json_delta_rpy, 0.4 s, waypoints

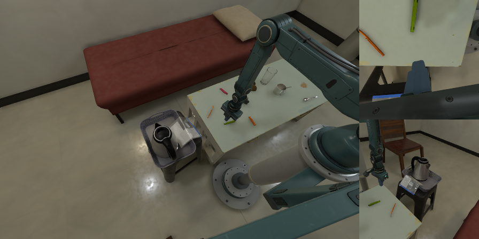R 354 19 149, -1 0 -100, -97 -24 0, 0. Camera 79 472 947, 43 -21 -88, -43 -90 0

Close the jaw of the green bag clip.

{"arm": {"position": {"x": -18.3, "y": -58.7, "z": -71.4}, "rotation": {"roll": -0.5, "pitch": -0.1, "yaw": -21.2}}}
